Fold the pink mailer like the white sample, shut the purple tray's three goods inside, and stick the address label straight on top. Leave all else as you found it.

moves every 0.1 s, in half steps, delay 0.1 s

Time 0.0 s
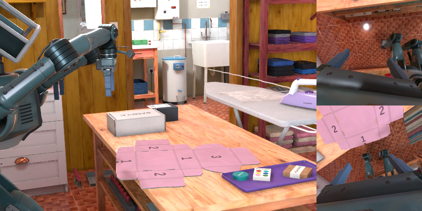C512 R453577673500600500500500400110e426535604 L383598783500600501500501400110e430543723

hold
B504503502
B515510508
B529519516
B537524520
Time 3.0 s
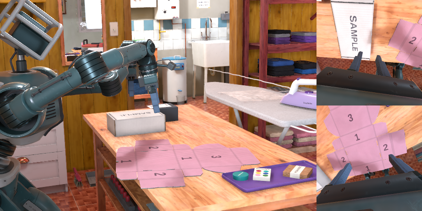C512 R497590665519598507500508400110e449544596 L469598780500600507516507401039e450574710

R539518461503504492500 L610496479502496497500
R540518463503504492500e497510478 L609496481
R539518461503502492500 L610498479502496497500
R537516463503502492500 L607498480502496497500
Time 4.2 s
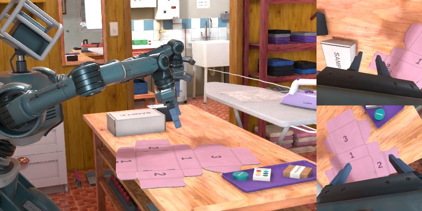C512 R515598648531595511496512401110e448551586 L517597769500599510521510403039e451565735

hold
hold
hold
L500498503501500498500
L502496501500500497500
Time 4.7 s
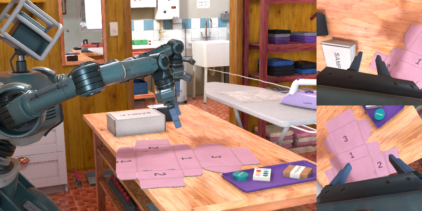C512 R515598648531595511496512401110e448551586 L517597769501599510521510403039e451565735

L504492501501500496500
L509488502499498494500
L512486501500498493500
L513482502500498490500e501502506
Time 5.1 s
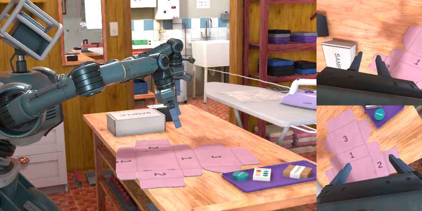C512 R515598648531595511496512401110e448551586 L518595769503599511522510403039e451564735

L514478501501498488500e502504501
L516476502501498488500e500502507
L518472499501500486500e502500507
L520470497501500486500e500500507
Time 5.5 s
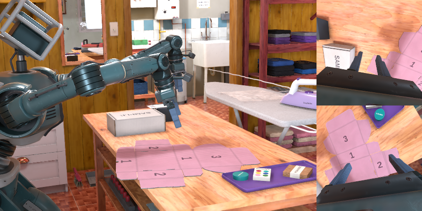C512 R515598648531595511496512401110e448551586 L521592770510599511524509403039e451564736

L522468494499500484500e498498506
L524466491499500484500e497498508
L524466488500502483500e501500506
L523468482502504484500e502502504
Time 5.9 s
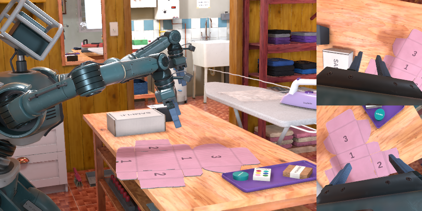C512 R515598648531595511496512401110e448551586 L526584769521597511525506403039e451564737

L524468478501506486500e498500509
L522470474500506487500e498500509
L521474471500508487500e500504507
L522480464498510489500e498506506
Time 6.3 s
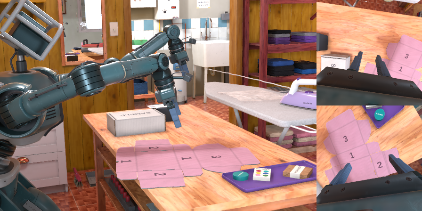C512 R515598648531595511496512401110e448551586 L530578764532594511522504403039e451564739

L520484460499510492500e497504508
L516492457498512493500e500506507
L513500455498512496500e501506506
L511508451498512499500e499508504
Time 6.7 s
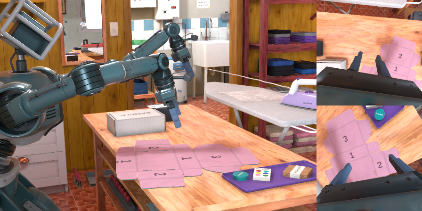C512 R515598648531595511496512401110e448551586 L534575757538592508516502401039e451564740

L508514452499512502500e498506506
L504522454496512505500e498506509
L500530456495512506500e500508510
L495538456496510509500e503510510
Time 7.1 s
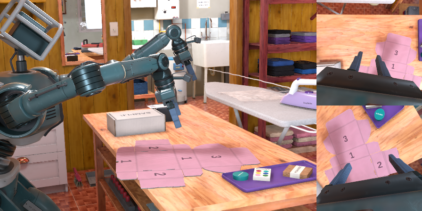C512 R515598648531595511496512401110e448551586 L536578747538592504508501400039e451566741

L493544460496510512500e501510506
R500498500 L489546462495508514500e502508507
L487550468494506515500e498510509
L483554473493504517500e502506511
